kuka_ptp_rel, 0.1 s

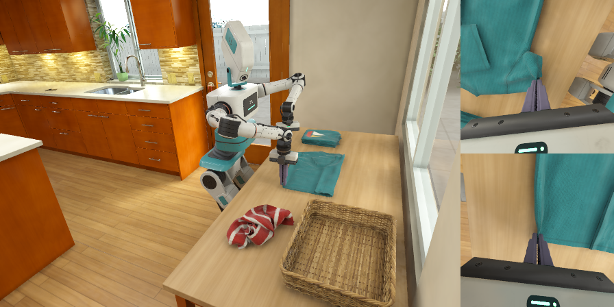R joints 105 53 -121 115 91 -70 -30, 406 -248 808, 0 0 -100, 100 -2 0, 3. L joints 103 31 -111 125 -88 72 29, 330 99 834, 0 0 -100, -88 -47 0, 3. Torso joints 303. Base. Camera 750 -1447 1558, -42 80 -42, 90 43 -8

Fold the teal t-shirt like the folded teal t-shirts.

R: PTP_REL {A1 0.18, A2 -0.20, A3 0.31, A4 -0.62, A5 0.55, A6 -0.35, A7 -0.52}
R: GRIP(3.3)
L: PTP_REL {A1 0.71, A2 0.06, A3 0.98, A4 -1.19, A5 1.63, A6 0.93, A7 -2.83}
L: GRIP(0.0)
